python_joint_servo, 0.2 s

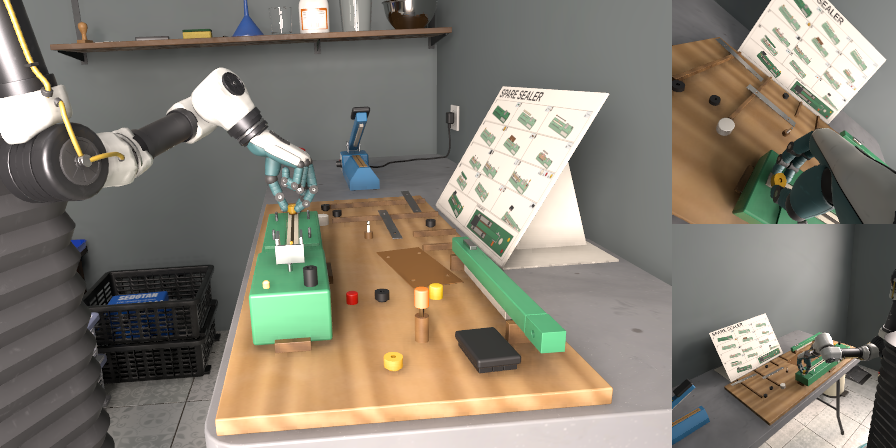R joints 2 5 101 -27 -84 62, 407 -350 89, 0 0 -100, 45 -89 0, 9, tips 15 34 124, 25 59 125, 6 58 125, -10 42 57, -22 42 51. Torso joints 397. Base. Camera -435 -810 315, 88 39 -27, 40 -92 -5
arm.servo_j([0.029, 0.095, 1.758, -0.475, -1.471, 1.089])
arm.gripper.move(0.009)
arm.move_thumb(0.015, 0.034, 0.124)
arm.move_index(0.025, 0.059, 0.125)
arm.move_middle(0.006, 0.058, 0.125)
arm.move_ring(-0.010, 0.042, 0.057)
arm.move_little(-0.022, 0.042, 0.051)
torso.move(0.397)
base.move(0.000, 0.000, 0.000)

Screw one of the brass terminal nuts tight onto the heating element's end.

arm.servo_j([0.154, 0.045, 1.604, -0.600, -1.669, 1.413])
arm.gripper.move(0.000)
arm.move_thumb(0.018, 0.060, 0.112)
arm.move_index(0.021, 0.047, 0.120)
arm.move_middle(0.005, 0.046, 0.119)
arm.move_ring(-0.011, 0.043, 0.056)
